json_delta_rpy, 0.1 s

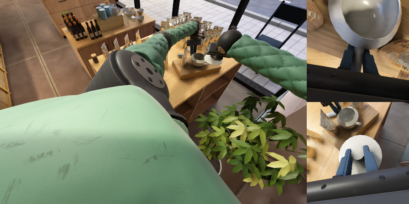R 585 586 339, 37 57 -74, 84 -54 0, 24. L 683 922 98, -6 -45 -89, -97 -18 15, 20. Camera 86 85 779, 16 55 -82, 96 -29 -1

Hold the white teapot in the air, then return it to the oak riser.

{"right": {"grip": 0.00}, "left": {"position": {"x": 0.2, "y": -0.3, "z": 13.8}, "rotation": {"roll": -0.2, "pitch": 0.0, "yaw": -0.1}, "grip": 0.00}}
